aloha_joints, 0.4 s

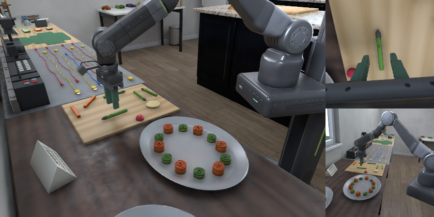R joints -7 62 59 0 59 -22, 705 15 67, 0 0 -100, 49 -87 0, 41. Torso joints 452. Camera 631 793 461, -12 -87 -49, -99 15 -2
[-0.123, 1.082, 1.026, 0.003, 1.029, -0.392, 0.37, 0.452]

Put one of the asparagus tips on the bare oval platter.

[-0.124, 1.137, 1.025, 0.004, 0.975, -0.391, 0.22, 0.452]
